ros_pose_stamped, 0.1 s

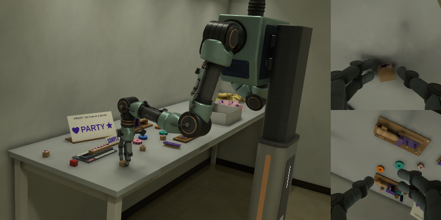R 461 -300 1021, 41 -7 -91, -44 86 -27, 38, tips 0 -28 146, 12 27 147, -12 27 147. L 431 276 790, 0 0 -100, -84 55 1, 37, tips 0 27 145, 12 -26 146, -12 -27 146. Base. Camera -508 1377 1346, 55 -80 -22, -81 -58 8
right_pose: {position: {x: 0.4613, y: -0.3002, z: 1.0209}, orientation: {x: -0.252, y: 0.944, z: -0.089, w: 0.195}}
right_gripper: {position: 0.0383}
right_thumb: {thumb_x: 0.0000, thumb_y: -0.0285, thumb_z: 0.1456}
right_index: {index_x: 0.0115, index_y: 0.0269, index_z: 0.1467}
right_middle: {middle_x: -0.0115, middle_y: 0.0269, middle_z: 0.1467}
left_pose: {position: {x: 0.4313, y: 0.2764, z: 0.7898}, orientation: {x: 0.477, y: -0.879, z: -0.002, w: 0.001}}
left_gripper: {position: 0.0367}
left_thumb: {thumb_x: 0.0000, thumb_y: 0.0271, thumb_z: 0.1453}
left_index: {index_x: 0.0115, index_y: -0.0265, index_z: 0.1463}
left_middle: {middle_x: -0.0115, middle_y: -0.0269, middle_z: 0.1462}
base: {forward: 0.0000, left: 0.0000, turn_left: 0.000}

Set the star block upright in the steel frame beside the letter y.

right_pose: {position: {x: 0.4613, y: -0.3004, z: 1.0209}, orientation: {x: -0.252, y: 0.944, z: -0.089, w: 0.195}}
right_gripper: {position: 0.0385}
right_thumb: {thumb_x: 0.0000, thumb_y: -0.0282, thumb_z: 0.1455}
right_index: {index_x: 0.0115, index_y: 0.0266, index_z: 0.1470}
right_middle: {middle_x: -0.0115, middle_y: 0.0266, middle_z: 0.1470}
left_pose: {position: {x: 0.4317, y: 0.2771, z: 0.7839}, orientation: {x: 0.477, y: -0.879, z: -0.002, w: 0.001}}
left_gripper: {position: 0.0160}
left_thumb: {thumb_x: 0.0000, thumb_y: 0.0167, thumb_z: 0.1453}
left_index: {index_x: 0.0115, index_y: -0.0161, index_z: 0.1463}
left_middle: {middle_x: -0.0115, middle_y: -0.0163, middle_z: 0.1462}
base: {forward: 0.0000, left: 0.0001, turn_left: 0.000}
